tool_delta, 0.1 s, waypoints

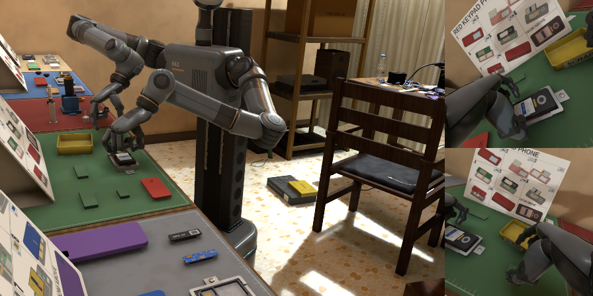R -340 387 1221, 18 94 -28, -89 3 -46, 38, tips 17 9 123, 27 83 125, 6 44 75, -13 40 67. L -250 414 1050, -1 100 0, 79 1 61, 22, tips 17 -19 108, 26 -72 109, 6 -43 75, -13 -41 67. Base. Camera 450, 2 34 94, 100 -6 0

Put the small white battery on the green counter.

R501500500500501501501t500499500i500500500m500500500r500500499 L500499519500500500501t500500500i500500500m500500500r500500500 B500500500
